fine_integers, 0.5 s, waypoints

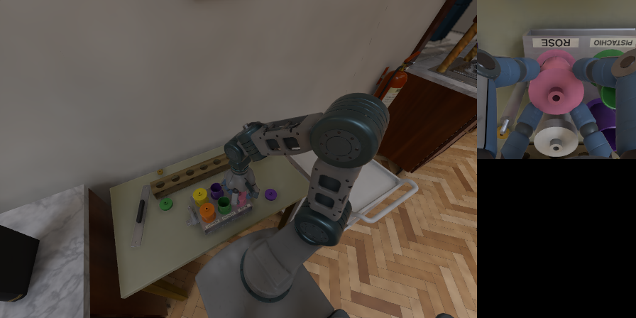R 329 -62 113, 0 0 -100, 72 70 0, 51, tips 0 -35 157, 35 0 157, 0 34 157, -35 0 157. Base. Camera 7 125 752, 57 -32 -76, -49 -87 0
32886,-6181,11276,-12226,-28928,23,5073,0,-3543,15673,3486,0,15688,0,3430,15663,-3474,0,15675,0,0,0

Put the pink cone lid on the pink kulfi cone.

32776,-6145,12973,-12277,-28912,-9,5765,0,-3819,15678,3775,0,15711,0,3729,15694,-3770,0,15709,0,1,4
